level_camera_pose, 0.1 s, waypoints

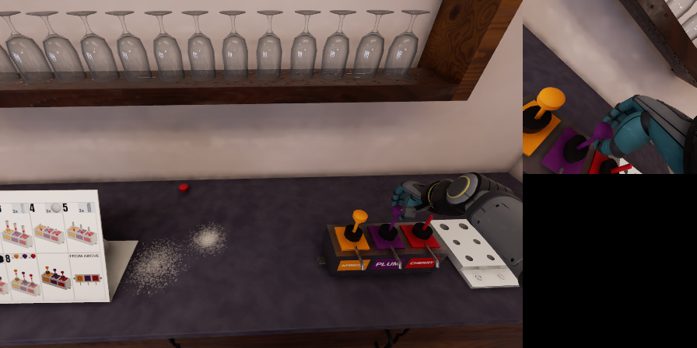R 341 439 407, 0 99 14, 8 -14 99, 27, tips 12 18 105, 18 58 106, 3 59 105. Base. Camera 661, 0 63 78, 100 0 0
R585610352500599514508486599027t500500500i500500500m500500500 B500500500

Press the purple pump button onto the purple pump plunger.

R585613352501599515508485599013t501513497i500493498m500496499
